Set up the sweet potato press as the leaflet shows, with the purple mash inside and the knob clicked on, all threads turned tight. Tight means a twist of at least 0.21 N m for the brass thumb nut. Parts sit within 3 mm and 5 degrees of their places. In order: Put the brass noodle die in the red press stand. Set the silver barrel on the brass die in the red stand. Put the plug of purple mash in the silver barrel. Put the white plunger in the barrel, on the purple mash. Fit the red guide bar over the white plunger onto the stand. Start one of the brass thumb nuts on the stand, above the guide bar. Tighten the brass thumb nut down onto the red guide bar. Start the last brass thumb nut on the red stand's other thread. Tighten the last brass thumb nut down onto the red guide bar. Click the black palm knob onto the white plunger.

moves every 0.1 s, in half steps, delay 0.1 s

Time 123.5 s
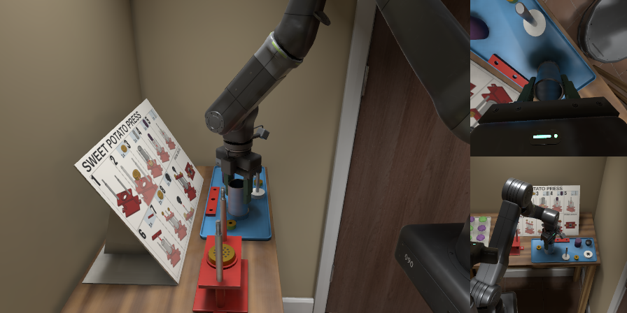C525 R501610424500600500574500433050e537476385

R501446497
R501416491
R501400483500498500500
R497394473500494500500
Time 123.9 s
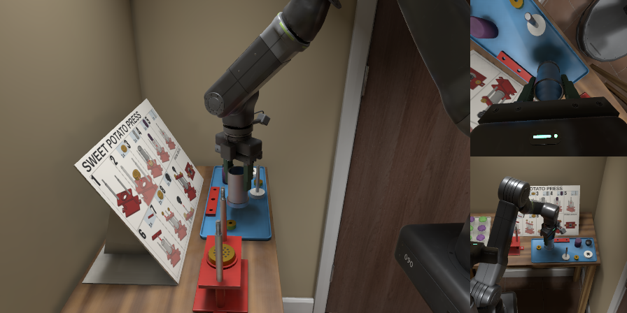C525 R501598423500600500574500433050e542470382

R495398461500492500500
R492406446500488500500
R493412435500486500500
R492418427500486500500
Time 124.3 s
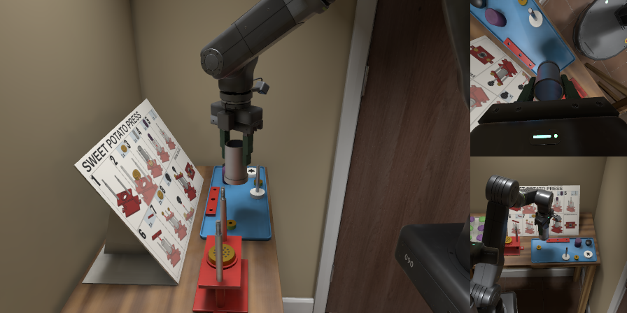C525 R499577414500600500579500439050e552459372

R490424421500486500500
R490430415500484500500
R489436413500482500500
R491438410498482501500
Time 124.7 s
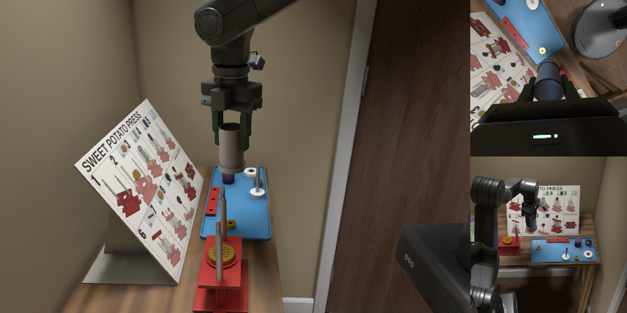C525 R497562397500600501585500448050e562451361

R489442406498482501500
R489452405500480500500
R487470405500480500500
R489506417498484501500
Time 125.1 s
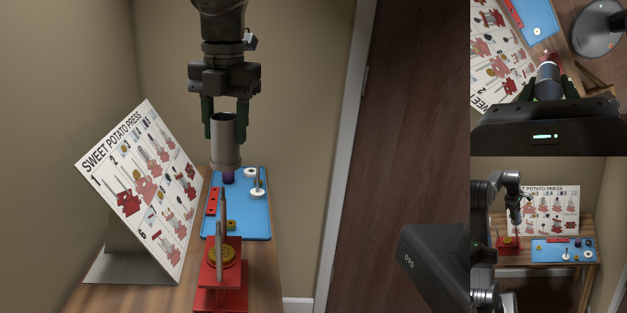C525 R494551378500600501592500461050e569447351

R493542437498488501500
R497576465500492500500
R500598487
R501606497
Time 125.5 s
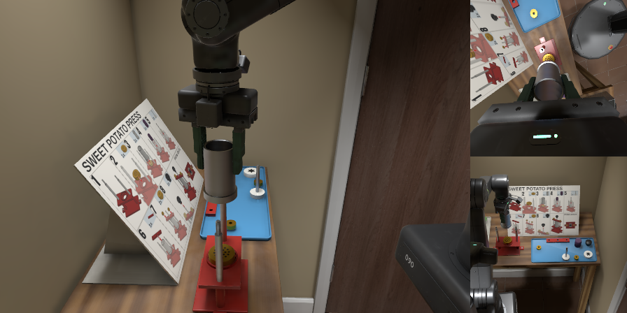C525 R492562366500600500595500468050e566448347

R502600499
R502578499
R503554501
R503526501
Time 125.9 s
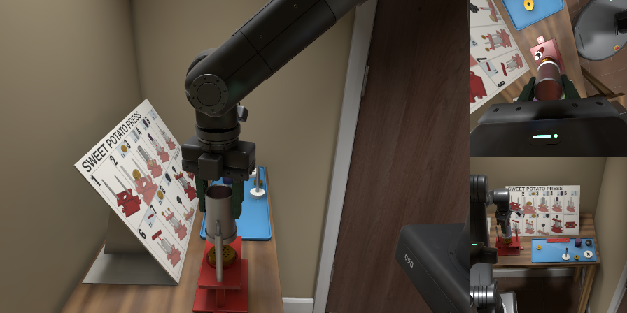C525 R492582366500600500595500468050e553454347

hold
hold
hold
R502498499
hold
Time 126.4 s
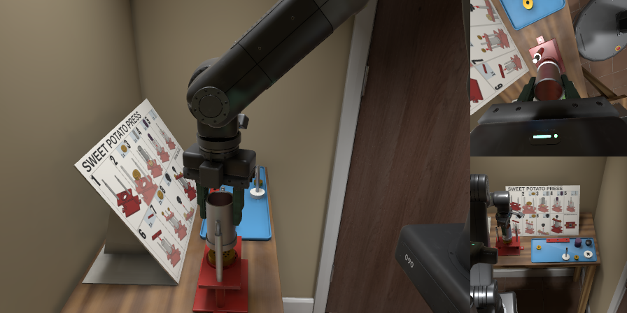C525 R492584366500600500595500468050e551456348

hold
R503500501
hold
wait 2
R502512499
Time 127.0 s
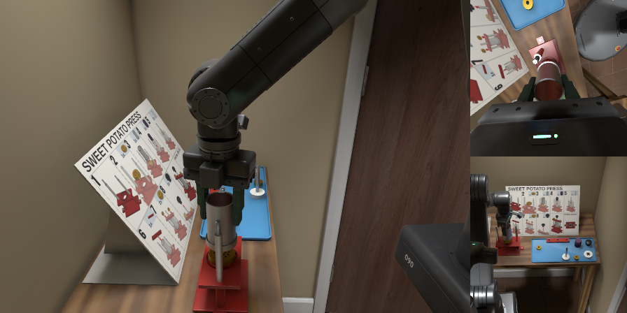C525 R492584366500600500595500468050e550456348

R502526499
R501528497
R502518499
R502512499
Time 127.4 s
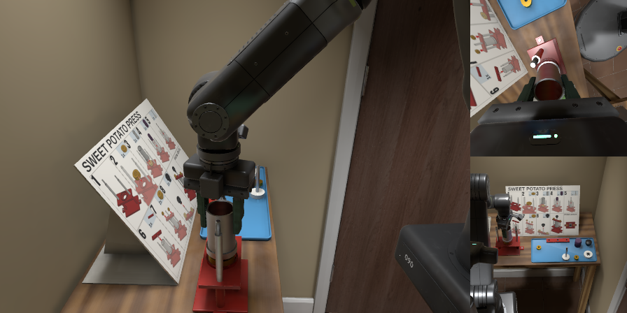C525 R492589366500600500595500468050e547458348

R502512499
R502510499
R502508499
R502504499
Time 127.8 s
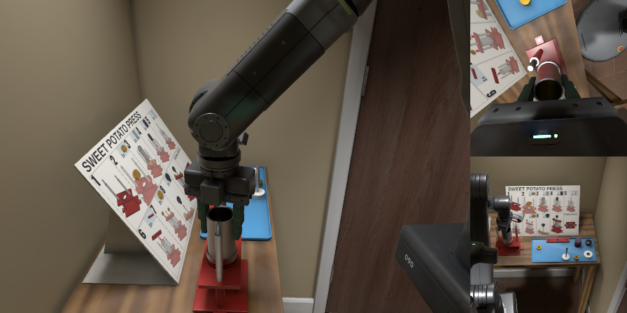C525 R492592366500600500595500468050e545459348

hold
hold
R500500500500500500510
hold
hold
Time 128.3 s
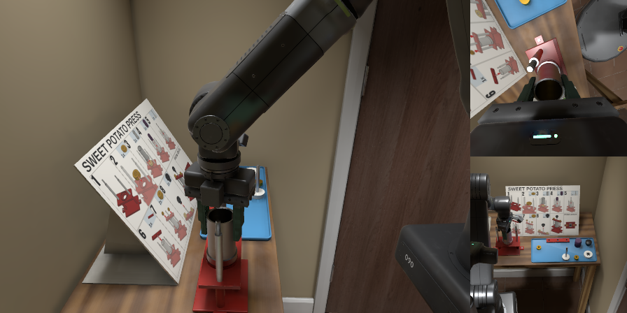C525 R492593366500600500595500468050e545460348

hold
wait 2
R503474501
R503446501
R502416506
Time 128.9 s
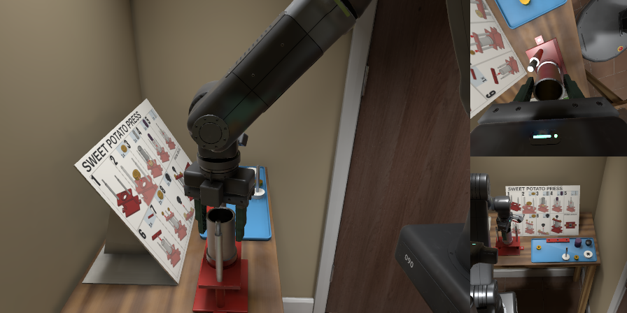C525 R492591366500600500595500468060e546459348

R503404516
R503416541500498500500
R502440569500496500495
R502474592500496500500
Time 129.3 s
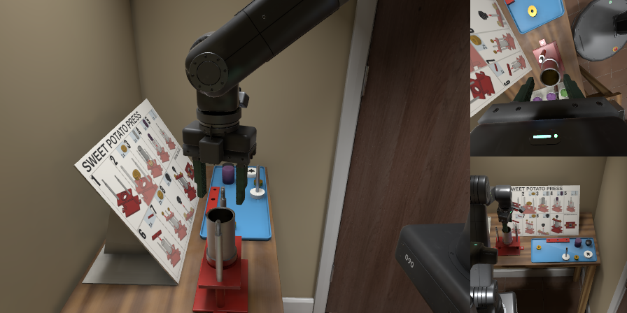C525 R493573370500600500595500469060e557452349

R503502602500496500500
R504526604500496500500
R503536602500496500495
R503540602502494499500
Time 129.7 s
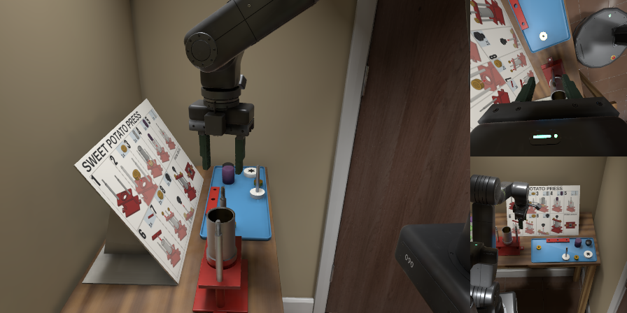C525 R493571388500600500596500471055e556454359

R503540602
R504540600502496499500
R504540598500496500500
R504540598501494502500
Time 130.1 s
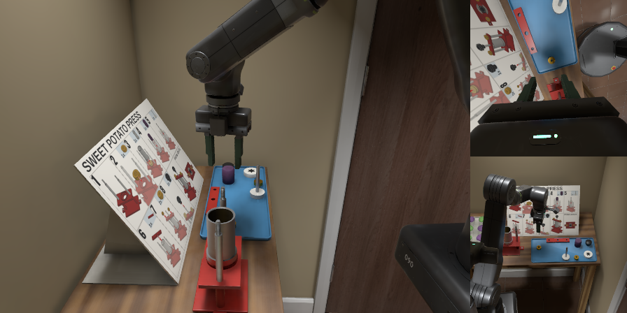C525 R493581413501600500597499475051e548461371

R504542600
R504540600503496501500
R502540599502496499500
R502540599500496500500
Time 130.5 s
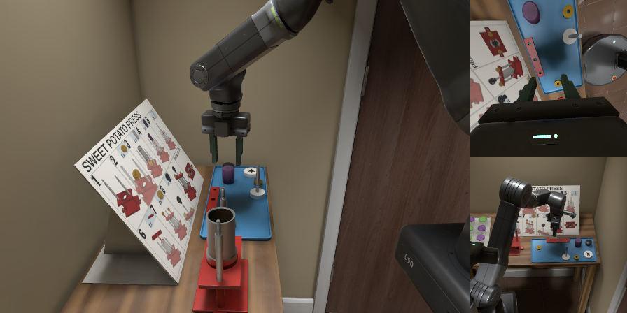C525 R493590435500600500598500478051e543471385

R504540598500496500500
R504540598503496501500
R504540592503496501500
R504538568
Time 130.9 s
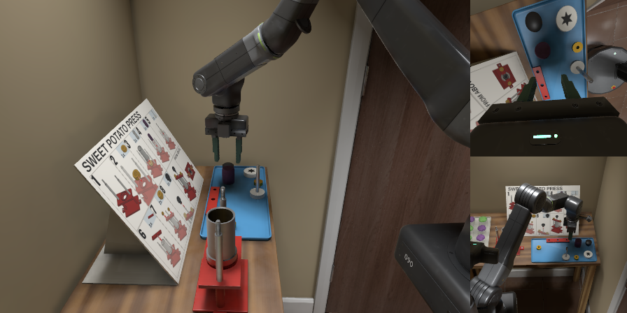C525 R493599456500600500598500481051e539483399

R503534539500498500500
R501520515
hold
hold
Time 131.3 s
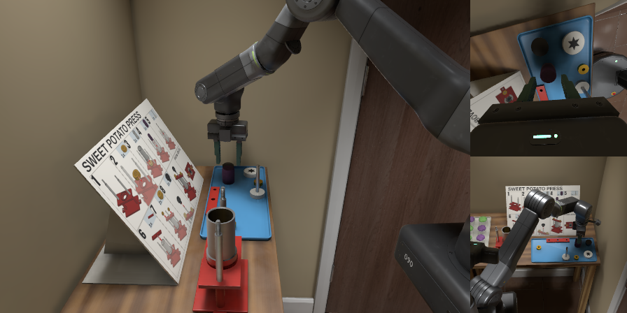C525 R494607467501600499599499483051e537492407

hold
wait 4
R501518496
R500540494
R501550496
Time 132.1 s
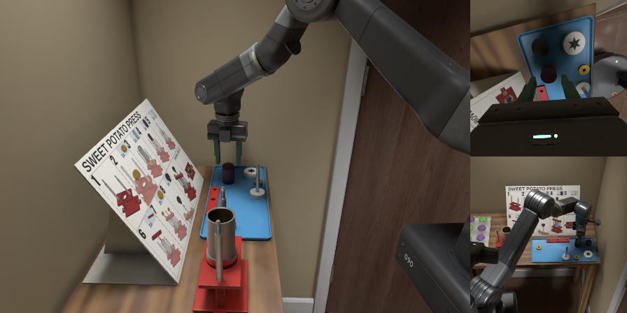C525 R494608466500600500599500483051e537493407

R501542497
R504524499
R502506499
hold
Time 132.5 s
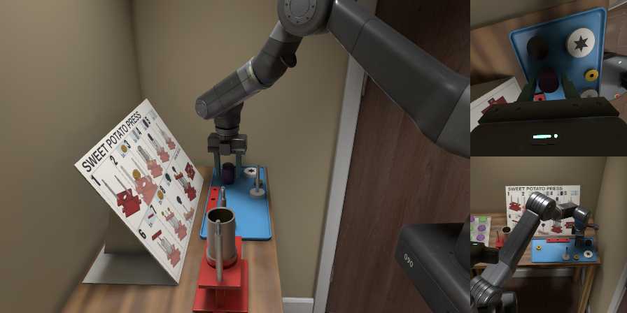C525 R494617466500600500599499483051e535498409

R501498497501500502497
R501498497501500502496
hold
hold
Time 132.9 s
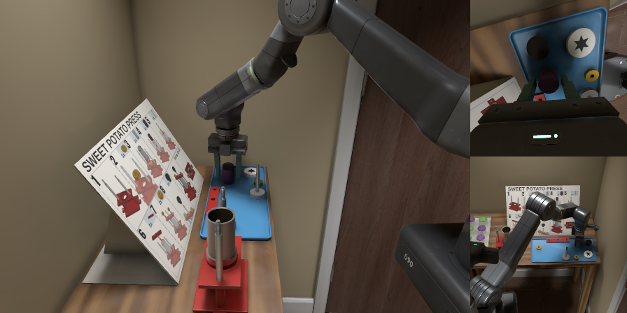C525 R494617466500600500599500483051e535498409

hold
R502498499500500500497
hold
R501498497500500500497
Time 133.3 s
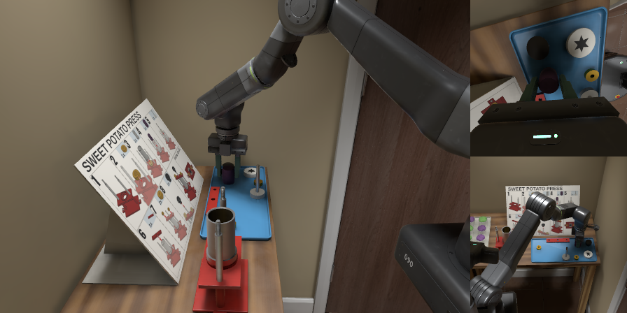C525 R493617466500600500599500483044e535498409

hold
R501498497500500500497
hold
R502498499502500499497
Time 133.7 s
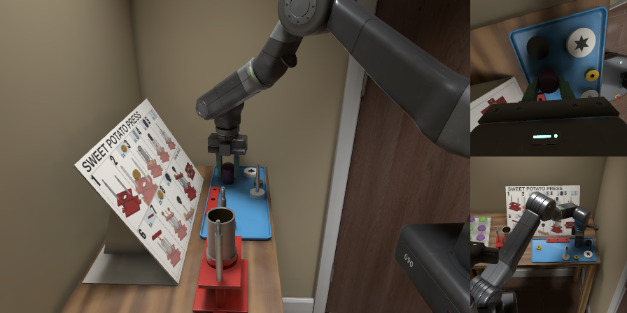C525 R493617466500600500599500483038e535498409

hold
R501498497500500500500
R501498497500500500497
hold
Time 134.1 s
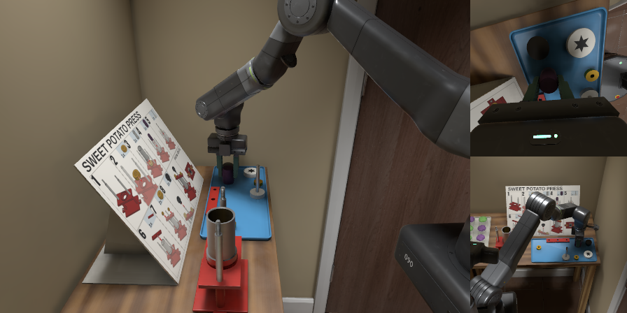C525 R493617466500600500599500483035e535498408

hold
R504498499500500500497
hold
hold
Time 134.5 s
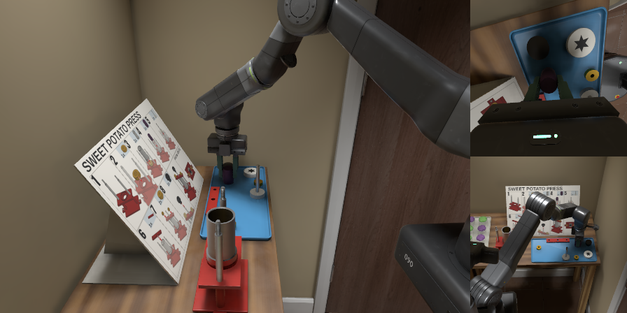C525 R493617466500600500599500483032e535498408

hold
hold
R501498497500500500497
R501498497500500500496
R502498499500500500508
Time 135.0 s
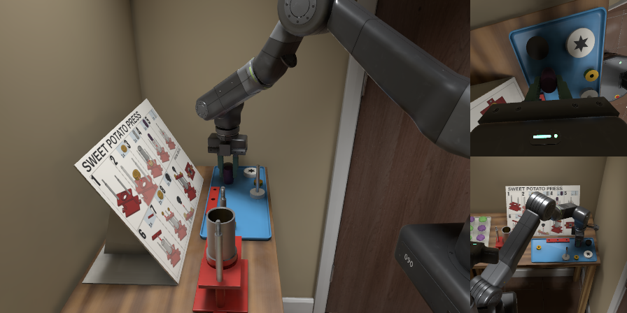C525 R494617466500600500599500483030e535498408

R502498499
R502498499501500502508
hold
hold
hold
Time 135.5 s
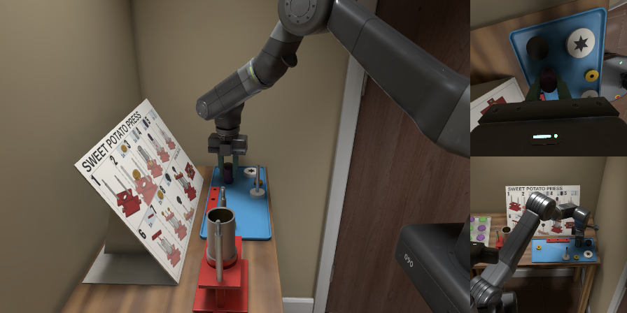C525 R494617466500600500599500483029e535498408

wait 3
R501476491
R501452478
R500434451500498500500
R500434424
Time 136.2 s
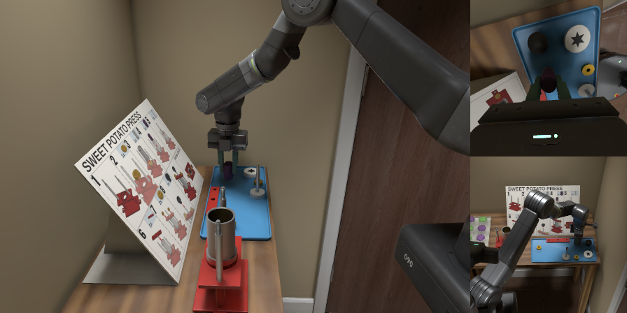C525 R494611463500600500599500483029e536494406

R501438409
R499442405
R501444404500498500500
R501444403
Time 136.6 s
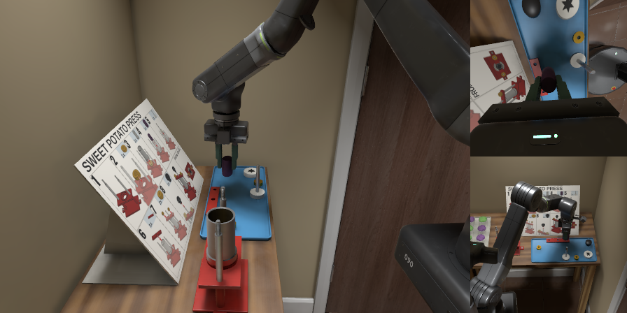C525 R493598444500600501599500484029e539479394

R501444403
R499444405497498499500
R501444404
R501444404
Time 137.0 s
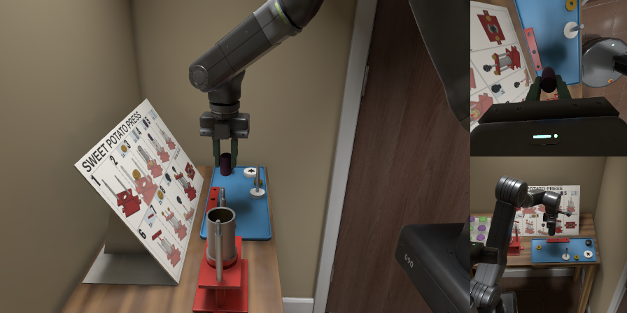C525 R493587424500600500599500485029e544467380

R501442403500498500500
R499444403
R499444405
R501444404
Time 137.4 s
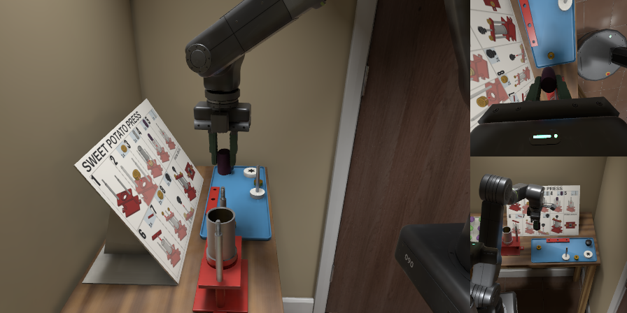C525 R493575404500600500599500486029e551458366

R501444404498498501500
R501448403
R500456401500498500500
R501472398500498500500
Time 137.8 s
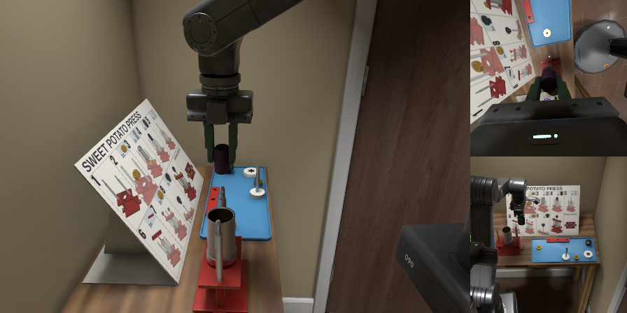C525 R492564383500600500599500487029e560451355

R502504413
R501534434
R500550462
R501548483
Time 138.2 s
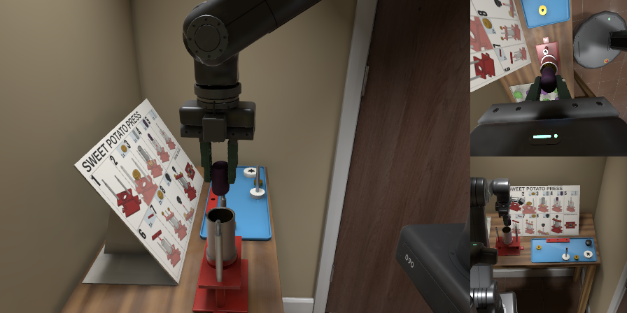C525 R492567367500600500599500488029e563450348

R503530495
R502508499
R503498501500498500500
hold
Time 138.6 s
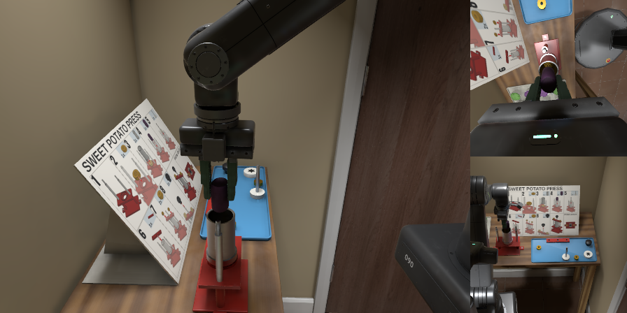C525 R492572365500600500599500488029e559451347

R502498499500500500500
R502500499
R502510499
R503522501
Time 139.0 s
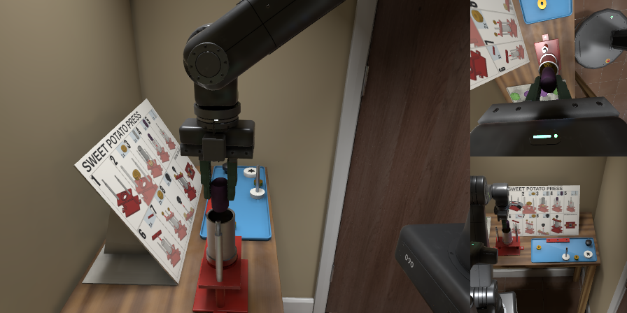C525 R492572365500600500599500489029e559451347

R501528502
R502528499
R502528499
R502524499
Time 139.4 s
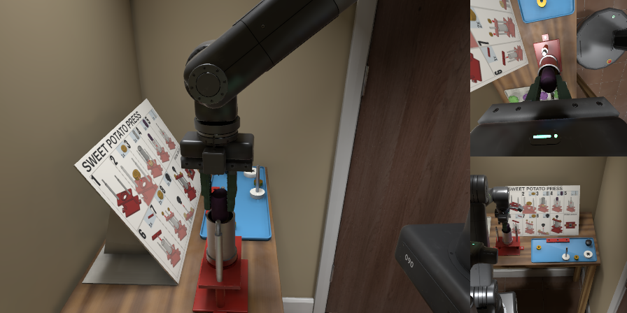C525 R492579366500600500599500489029e555453347

R502514499
hold
hold
hold
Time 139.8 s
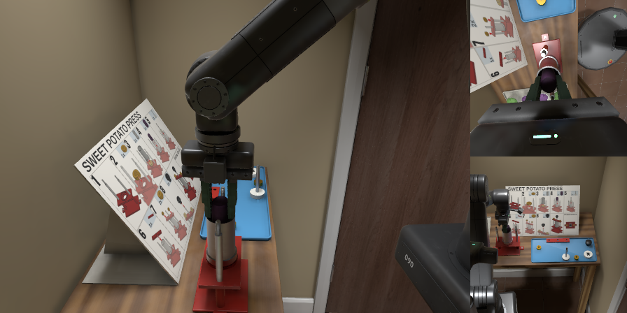C525 R492581365500600500599500489029e552455347

hold
hold
R503498501
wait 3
R503498501500500500510
R503498501500500500504
hold
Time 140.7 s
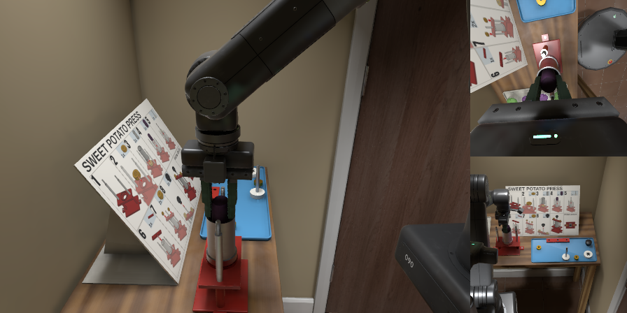C525 R492581366500600500599500489029e552455347

hold
hold
R502500499500500500504
hold
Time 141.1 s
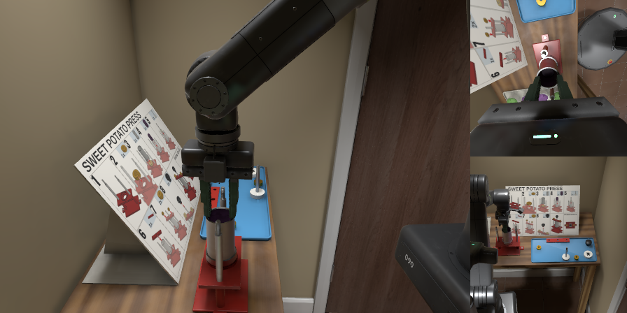C525 R492581366500600500599500489033e552455347

hold
R502498499
hold
R502498499500500500509
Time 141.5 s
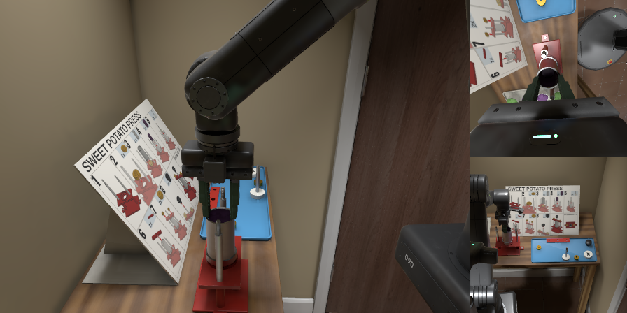C525 R492581366500600500599500489037e552455347

hold
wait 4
R504472505
R505448513
R514438540
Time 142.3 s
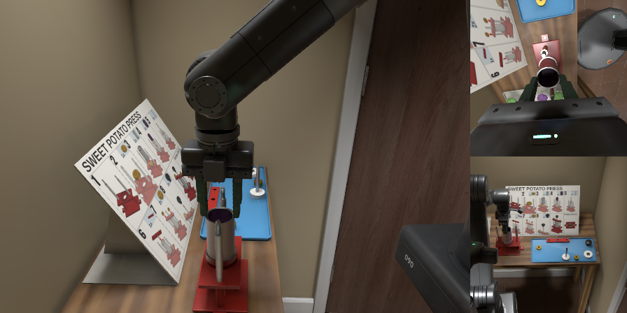C525 R492580366501600500599499489046e553454347

R521450569500500500497
R527476592
R531504604500498500500
R530522606
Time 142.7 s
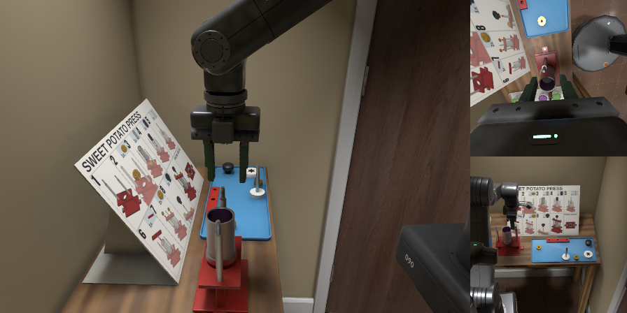C525 R496570379500600500599500488046e560451353

R530532606503500501497
R532536605502500499500
R533534605502498499497
R531534604
